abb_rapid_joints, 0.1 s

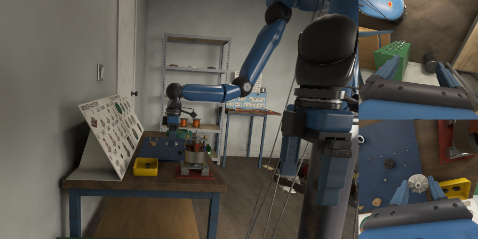R joints -12 18 72 0 -90 14, 538 -117 85, 1 0 -100, 3 100 0, 51. L joints 48 9 106 0 -115 -48, 346 510 201, 0 0 -100, 0 100 0, 94. Torso joints 834. Base. Camera 589 848 350, -8 -98 -16, -100 7 6
T_ROB_R: MoveAbsJ [-12.1,18.3,71.8,0.1,-89.8,13.7], vmax, fine, tool0;
T_ROB_R: g_MoveTo 50.7;
T_ROB_L: MoveAbsJ [48.0,8.9,105.8,0.0,-114.7,-48.0], vmax, fine, tool0;
T_ROB_L: g_MoveTo 94.0;
Set_torso [833.8];
Set_base [0.0,0.0,0.0];

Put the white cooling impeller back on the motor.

T_ROB_R: MoveAbsJ [-15.9,16.6,83.4,0.1,-99.9,17.5], vmax, fine, tool0;
T_ROB_R: g_MoveTo 41.4;
T_ROB_L: MoveAbsJ [48.0,8.9,105.8,0.0,-114.7,-48.1], vmax, fine, tool0;
Set_base [0.0,-0.1,0.0];
